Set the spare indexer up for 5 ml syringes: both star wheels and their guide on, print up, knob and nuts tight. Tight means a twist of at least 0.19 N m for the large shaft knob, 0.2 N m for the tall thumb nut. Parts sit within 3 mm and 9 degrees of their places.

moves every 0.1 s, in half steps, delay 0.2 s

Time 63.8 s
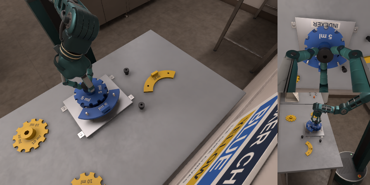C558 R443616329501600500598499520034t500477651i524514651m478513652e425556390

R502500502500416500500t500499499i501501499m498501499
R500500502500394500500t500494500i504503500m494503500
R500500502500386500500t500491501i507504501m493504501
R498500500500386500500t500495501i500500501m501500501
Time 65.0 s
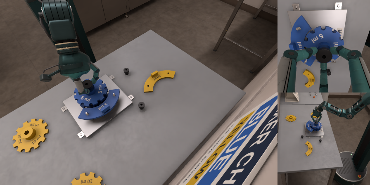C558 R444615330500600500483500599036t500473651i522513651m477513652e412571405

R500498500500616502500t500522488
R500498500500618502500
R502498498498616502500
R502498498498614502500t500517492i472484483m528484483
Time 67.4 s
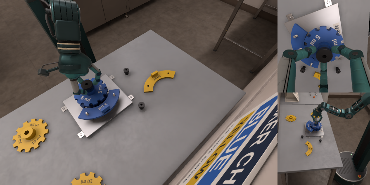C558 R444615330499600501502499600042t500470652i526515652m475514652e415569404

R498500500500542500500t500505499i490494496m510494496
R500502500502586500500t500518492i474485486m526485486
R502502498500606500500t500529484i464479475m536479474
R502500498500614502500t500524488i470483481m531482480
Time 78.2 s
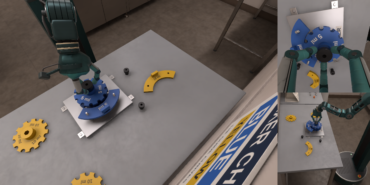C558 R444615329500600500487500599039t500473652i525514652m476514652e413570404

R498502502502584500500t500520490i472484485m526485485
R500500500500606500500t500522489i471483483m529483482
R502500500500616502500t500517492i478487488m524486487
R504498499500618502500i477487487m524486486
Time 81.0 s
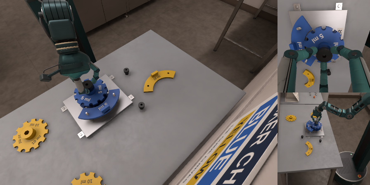C558 R444615330500600500482500598038t500473651i524514652m476514652e412571405

R500500500500606500500t500528484i464479474m537479474
R502500500500616500500t500524487i467481477m534480477
R504498499500618500500t500522489i469482480m533481479
R504498497500618502500i470483481m532482480
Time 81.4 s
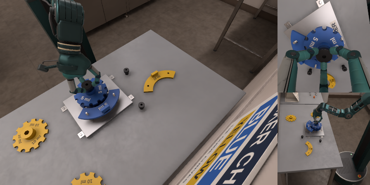C558 R443616330500600500539499592032t500477650i521512651m477513651e416569403

R504498497500614502500t500516493i476487487m525486487
R504498497498602502500t500506498i491495497m509495497
R503498495500576502500t500499500i500500501m499500500
R503498495500518502500i501500500
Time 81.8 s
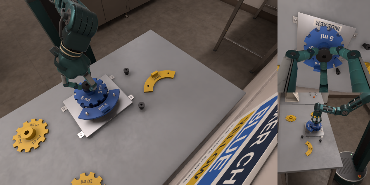C558 R443616330501600500590499543033t500477651i522513651m477513651e424559393

R503500495500460500500t500499499i501500499m499501500
R504500497500416500500t500499500i500500499m498501500
R502500500500394500500t500495500i504502499m495503500
R498500500500386500500t500492501i506503500m494503500
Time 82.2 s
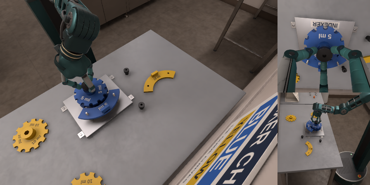C558 R443615330501600500596499526038t500473651i525514652m476514652e426556390

R496500501498384500500t500500502i502501501m502499501
R498500500498386500500t500502501i502501501m503498501
R498500500500388500500t500504500
R498500500500400500500t500505500m505497500
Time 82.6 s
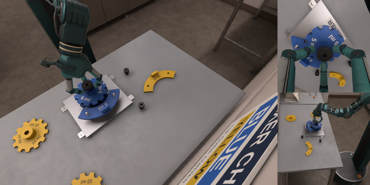C558 R444615329500600500540500592047t500469653i529517652m473516652e419566400

R498500500498426498500t500512495i484491494m515491493
R498502500500484498500t500523489i470482484m529483482
R498502500500542500500t500528484i464479476m536479473
R498500500502584500500t500523488i471483482m532481478
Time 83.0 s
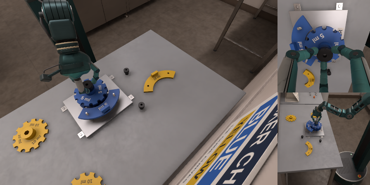C558 R444615329500600500480500598035t500476651i524514651m478513652e412571405

R498498502500606500500t500517492i478488489m526485485
R500498502500616502500t500518491i477487487m527484483
R502498502500618502500t500521490i473485485m530482480
R502498500500616502500t500523488i470483482m533481477
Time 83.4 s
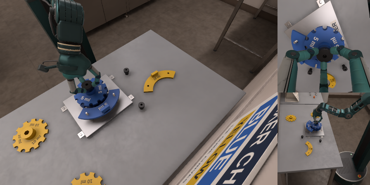C558 R443616329501600500540500592033t500477650i523513650m478513652e416569403

R502498500500614502500t500518492i477487488m526485485
R504498499500600502500t500506498i492495497m509494496
R504498499500576500500t500499500i501500500m499500500
R504498497502518500500t500499500m499501500
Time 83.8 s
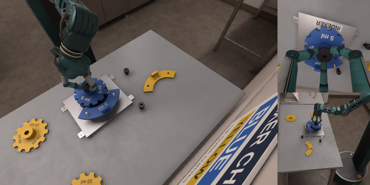C558 R443616330500600500591500542033t500477650i523513650m478513652e424559393

R504498497502458500500t500499500i501501500m499501500
R504500499502414500500t500499500i501501500m498501500
R502500502500394500500t500494500i504502500m494504500
R498500502500386500500t500491500i506504500m494504500
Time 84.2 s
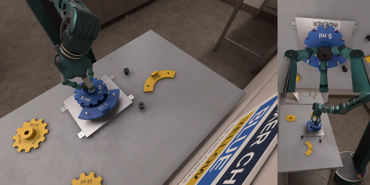C558 R444615329500600500594500533039t500474651i526515651m477514652e426555390

R498500502500384500500t500500501i500500501m502499500
R498502500500384498500t500502501i493496501m503498500
R498502500500388498500
R498500500498402498500t500504500i497498500m503498500
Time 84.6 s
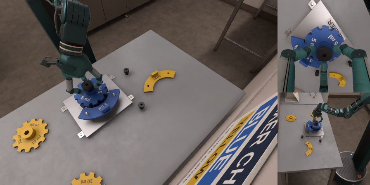C558 R444615330500600501540499592047t500469652i529517652m473515652e419566400

R498498498498426498500t500505500i501501500
R500500498500484500500m503498501
R500502500500542500500t500509496i485491494m513492494
R500502502500584500500t500519490i472484485m526485485
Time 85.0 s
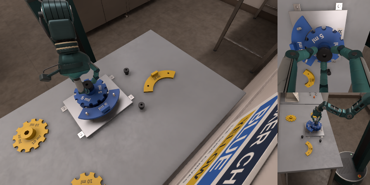C558 R444615329500600500480500598039t500474652i525515652m476514652e412571405

R500500500500606500500t500516492i477487488m522487487
R502500500500616500500i479488489
R502498500500616500500t500517492i477486487m523486486
R502498500500616502500t500519491i474485485m526485485
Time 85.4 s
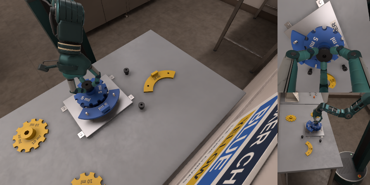C558 R443616330500600500540499592033t500477651i522513651m478513652e416569403

R504498497500614502500t500515493i479488489m521488489
R504498497500602502500t500505498i493496497m507496497
R504498497500582502500t500499500i501500500m499500500
R501498496500548500500t500499500m499501500
